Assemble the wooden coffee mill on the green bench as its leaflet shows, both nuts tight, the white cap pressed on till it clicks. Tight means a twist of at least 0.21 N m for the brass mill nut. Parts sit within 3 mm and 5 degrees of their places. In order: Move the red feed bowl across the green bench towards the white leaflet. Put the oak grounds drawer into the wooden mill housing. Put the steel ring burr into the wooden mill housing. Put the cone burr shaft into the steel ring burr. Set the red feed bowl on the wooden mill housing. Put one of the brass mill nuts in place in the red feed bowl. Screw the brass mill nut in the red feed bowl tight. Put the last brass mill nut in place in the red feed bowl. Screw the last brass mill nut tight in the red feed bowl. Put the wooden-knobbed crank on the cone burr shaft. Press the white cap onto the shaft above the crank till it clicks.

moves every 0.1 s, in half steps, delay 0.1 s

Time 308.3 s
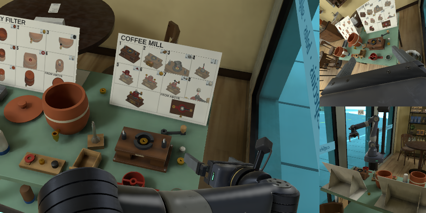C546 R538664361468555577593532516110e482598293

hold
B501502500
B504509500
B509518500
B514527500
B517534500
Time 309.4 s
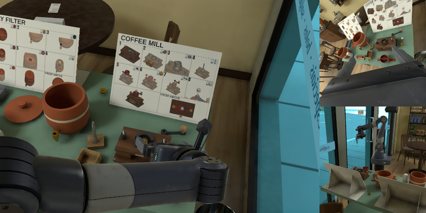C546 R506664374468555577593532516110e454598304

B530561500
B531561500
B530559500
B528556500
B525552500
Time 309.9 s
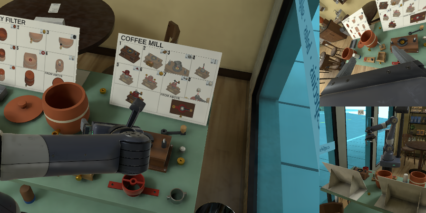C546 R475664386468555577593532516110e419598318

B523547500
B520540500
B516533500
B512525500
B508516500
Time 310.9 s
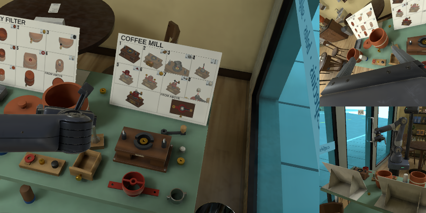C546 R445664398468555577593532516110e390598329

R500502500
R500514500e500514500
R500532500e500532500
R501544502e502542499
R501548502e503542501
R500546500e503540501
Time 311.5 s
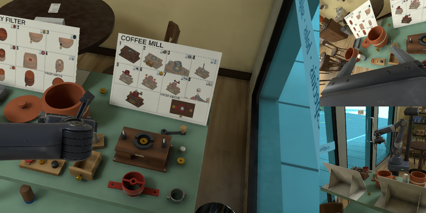C546 R445672398468555577593532516110e390604329

R500536500e497540499
R500520500e495534498
hold
hold
hold
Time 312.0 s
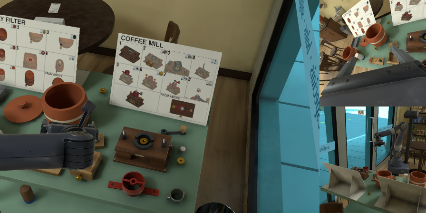C546 R445678398468555577593532516110e390613329

hold
R502502499
R511514501497502497500
R523528500494504496497
R538546500489506493500
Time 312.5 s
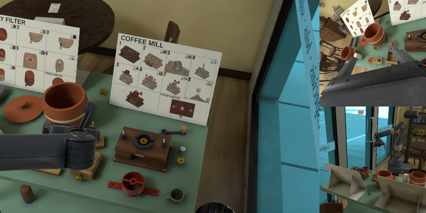C546 R447680398469557576594531515110e391612329

R551560500486508490496
R559570499483510489500
R563576498481512487497
R564580497480512486500
R566580496480512486500
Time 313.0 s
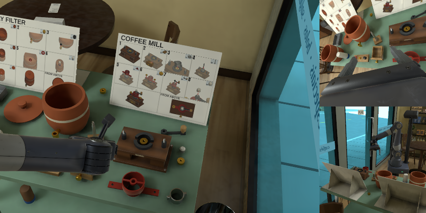C546 R460696397480568570597524504102e403612334

R569580498480512486500
R567578498482512485495
R566578496482512485500
R566578495480514486500
R558570497483512487500
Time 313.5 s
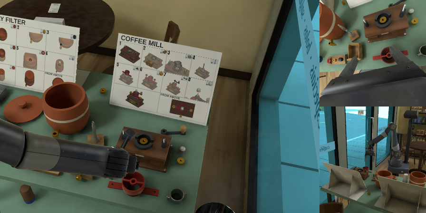C546 R480721396498582557599510490097e420615340

R550560498485510488497
R537544498489508491500
R525528498492504494500
R512512498
hold
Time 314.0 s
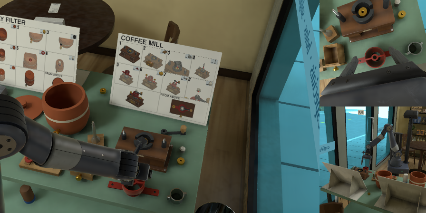C546 R491734396508588547599500483094e432619346

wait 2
R500500500
hold
R498508501
R496522499
R495536498
R497546497
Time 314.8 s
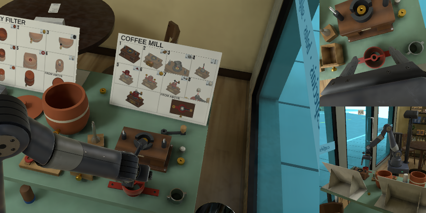C546 R490736395508588547599500483094e434620347

R499544498
R500536500
R500524500499502498500
R498510501
hold
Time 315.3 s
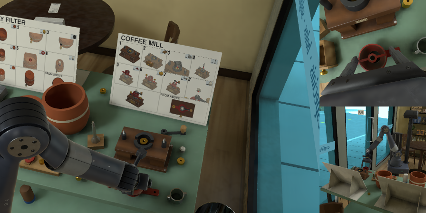C546 R490746395508588547598500483094e441624349

hold
R500498500500500500470
hold
hold
hold
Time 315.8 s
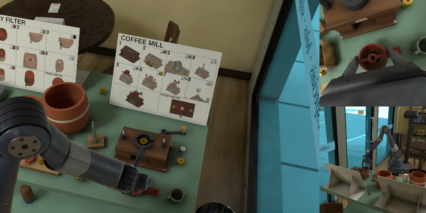C546 R490747395509588547598500482085e441624350

hold
hold
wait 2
R498482501
R498460501
R498436507
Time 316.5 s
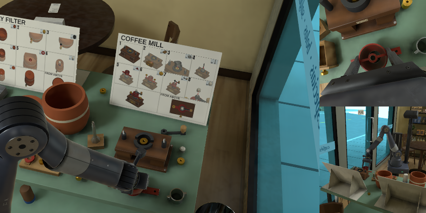C546 R490744395509588547598500482075e440624349

R494418515
R491408529
R488408544
R485418562
R482430576
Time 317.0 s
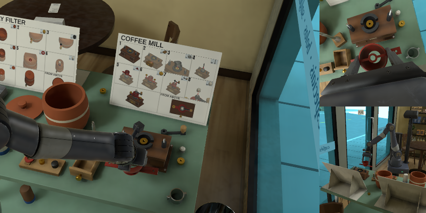C546 R488724402509588546598499482075e425617345

R478448586
R477462594
R477478599
R477488601
R476496603503498501500
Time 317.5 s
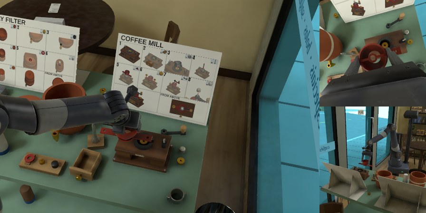C546 R482711429509588546598499482075e421617351

R476506603
R477518601
R479528598
R480542589
R482558582
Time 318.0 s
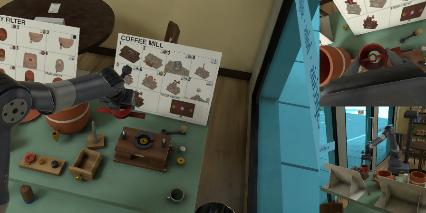C546 R476716456508588547598500483075e426623367

R487576566
R490586550
R494588532
R497582516
R499560504
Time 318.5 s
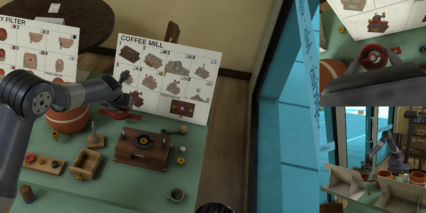C546 R473738471508588547599500483075e431635384

R499540498
R499520496
hold
hold
hold
hold
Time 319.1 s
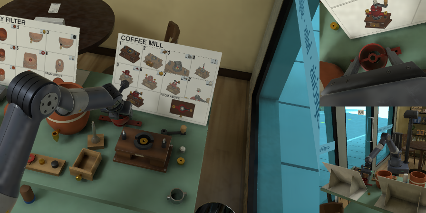C546 R473746472508588547599500483075e433640388

hold
R499496498
hold
R499496498
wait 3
R501502497
R501506497
R499506498
R499506498
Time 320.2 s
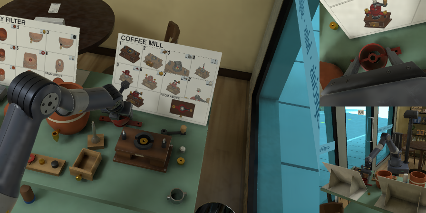C546 R473746471508588547599500483075e433640388

hold
hold
R497502499498502501514
R497502499498502501511
R497502499501500502500
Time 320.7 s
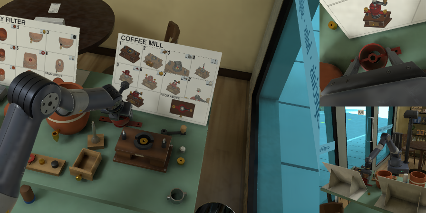C546 R473747471509588547598499482076e433641388

hold
hold
hold
R499480498
R499458496
R496434489
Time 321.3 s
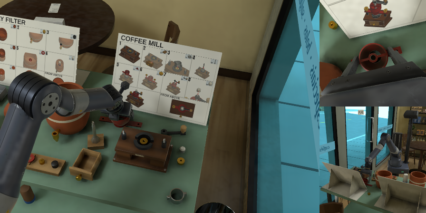C546 R473746471508588547598500482086e433640388

R490418478502500499500
R485412461502502499500
R478416446504504499503
R470428432504504499500
R466446419504504499500
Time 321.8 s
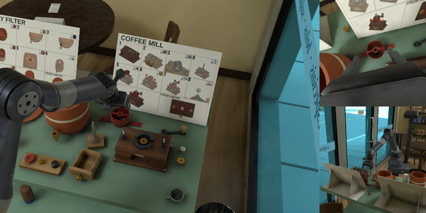C546 R470725464510587548598499481089e426627375

R463462409506504500500
R460474406506504500503
R459486404504504499500
R459496404504504499500
R459504404506504498500
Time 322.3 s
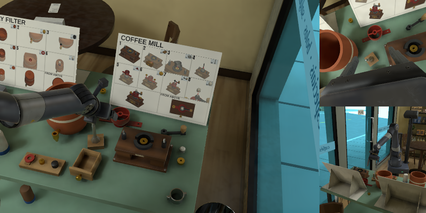C546 R459715439513584552597499477092e412615352

R461510403506504498504
R461520405504504501500
R463530409504504501500
R467542422504504499500
R474552435504502499500
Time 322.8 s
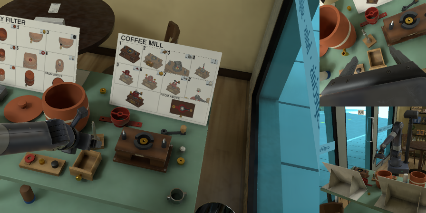C546 R448719413516581556596500473096e400612334

R479556452504502499500
R488554472
R494554483
R497550486500500500500
R499542492
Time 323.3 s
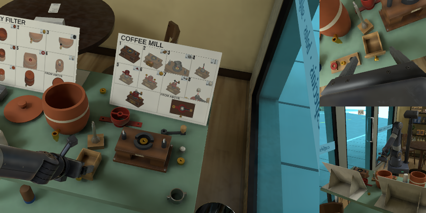C546 R443732402517580558596500471096e404612338

R501526497
R500510500499500498500
hold
hold
hold
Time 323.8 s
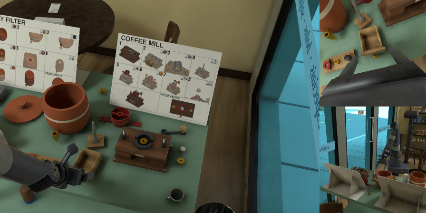C546 R443739400518580558596500471096e411614345

hold
R503500501
R503502501
R501502502
hold
hold
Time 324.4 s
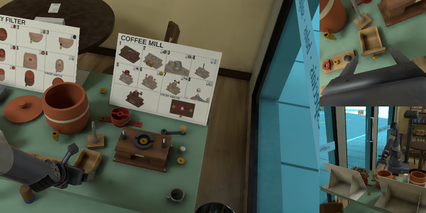C546 R443740400518580558596499471096e411614345

R500502500
R501516504
R501532508
R503538509
R504534507
R501520504
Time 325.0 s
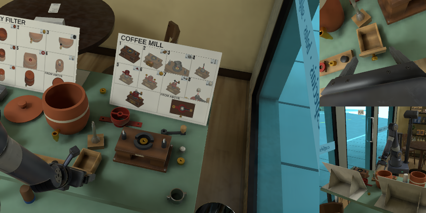C546 R443745402518580558596500471096e418617353

R501506502
hold
R500500500502500499476
hold
R499498498500500500500
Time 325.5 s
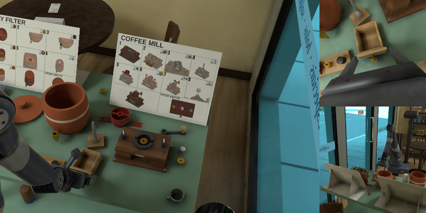C546 R443748402518579558596500471092e422618357

hold
hold
hold
R501482502
R501462502
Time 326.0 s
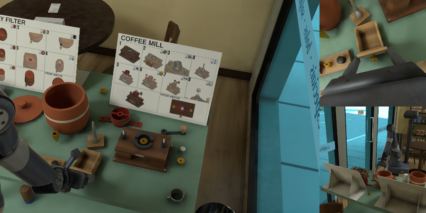C546 R443748402518579558596500471083e422618356

R504448499501498502500
R511442496
R519440494
R532442489
R544446487500498500500
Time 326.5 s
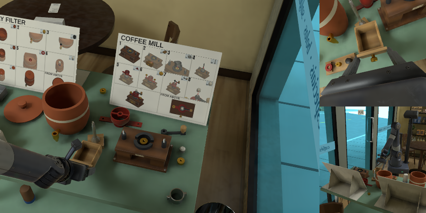C546 R446735402517579559596500472083e408613341

R557452483
R579466477499498498500
R595482474499498498500
R601498474
R597518475499498498500
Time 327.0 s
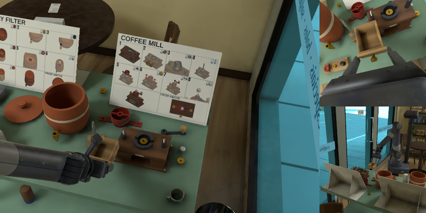C546 R462724397516579559597500474083e407612337

R592540477
R575560483502498499500
R547572488
R527572493
R512554498
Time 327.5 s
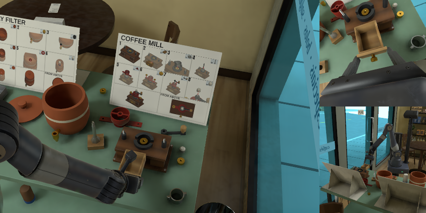C546 R486736391514579560597500476083e433619342

R504534499
R499514498499500498500
hold
hold
hold
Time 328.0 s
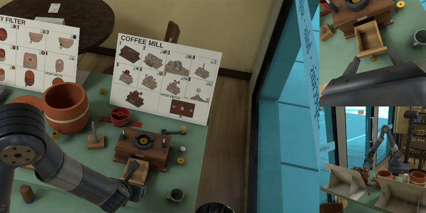C546 R487745391515579560597499476083e441623345

R498498501
hold
R498498501
R498498501
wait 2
R499498503
R500498506
R501498508
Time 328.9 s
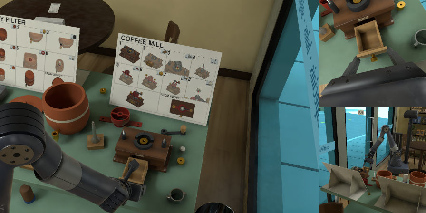C546 R487745391515579560597500476083e440623345

R501500510
R501500510
R503498509
R503498508
R501498508
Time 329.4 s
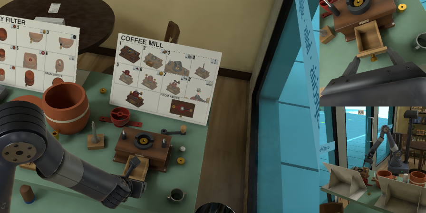C546 R488745394515579560597500476083e441624346

R501498510
R501498510
R501500508
hold
hold
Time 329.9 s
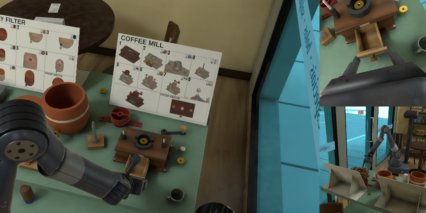C546 R488745396515579560597499476083e441624347

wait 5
R505500513
R508500531
R510500547
R510498554
R512498553
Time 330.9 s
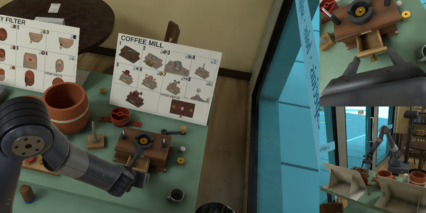C546 R490745404515579559597499476083e442625351

R510498547
R509500539
R507500532
R503498522
R503498514
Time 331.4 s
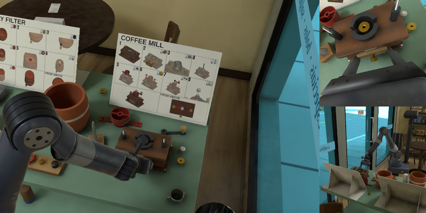C546 R493745414515579559597499476083e443628357

hold
hold
R499498503500500500514
R499498503500500500513
hold
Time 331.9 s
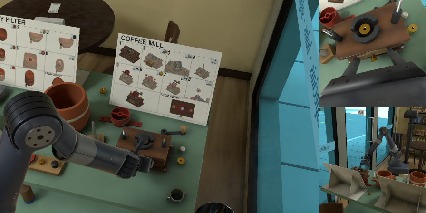C546 R493745416515579559597499477086e443628358

R497500503
hold
hold
R495486491
R494474481
R496470476500500500500
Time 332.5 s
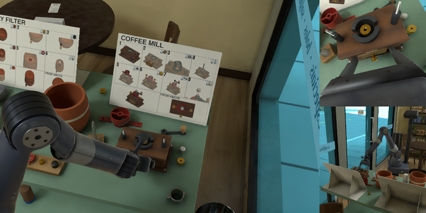C546 R493743415515579560597499477096e443627357

R504474475500498500497
R521484470496490501500
R542494462494482500500
R562500452492474501500
R573502441490470501494
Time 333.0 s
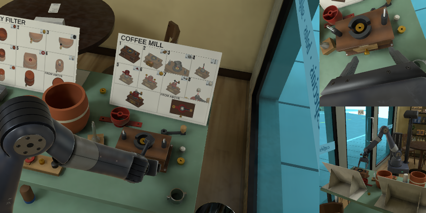C546 R497739408510580559599499484093e442626351

R579502435489468499500
R579500435489468499500
R572500439490472501500
R564502446492474501497
R548500460493480498500
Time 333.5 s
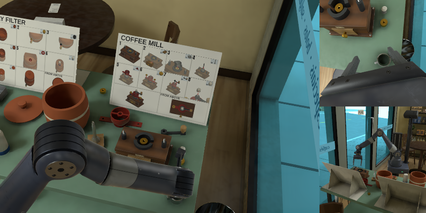C546 R520739389492586551599500516084e458635346

R531500474496486499500
R514500487
R503500497
R498498501499500498500
hold
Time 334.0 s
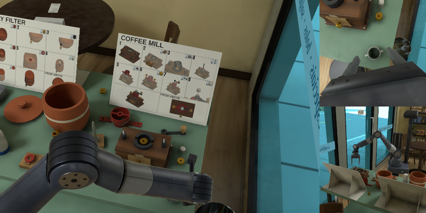C546 R526740384487587548597501524084e464641344

R499500503
R498510507
R497522510
R497536510500498500500
R496542508
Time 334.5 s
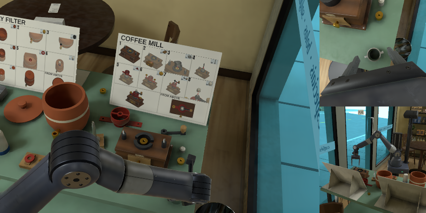C546 R526743386488587548597500524084e465642345

R498538505
R498524501
R498512501
R498504501
hold
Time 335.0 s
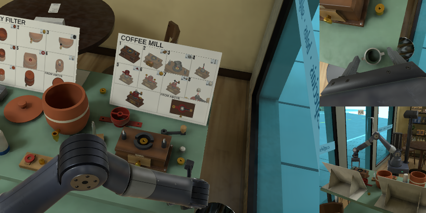C546 R526750387487587547597501525084e468646346

R497498499500500500472
hold
hold
hold
hold
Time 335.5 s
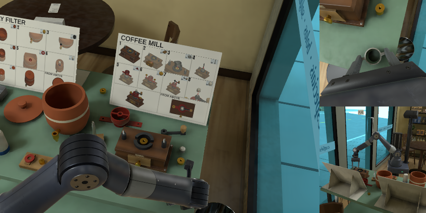C546 R526750387487587547597501525068e468646346

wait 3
R500482500
R499464503
R496440506
R491424510500502500500
R485412518500506500500
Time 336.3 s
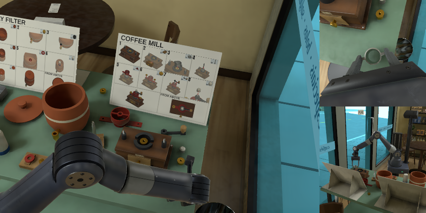C546 R526744387487587547597501525067e465643346

R477412531500510500500
R467422547500514500500
R461432560500518500500
R454452571500520500500
R448470577502522499500
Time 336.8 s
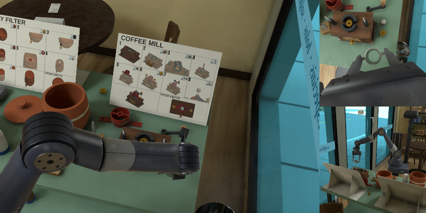C546 R519722397493587548599500514067e451630348

R447486579502524499500
R447496581500526500500
R446506582501526502500
R449514579500524500500
R457526565500520500500
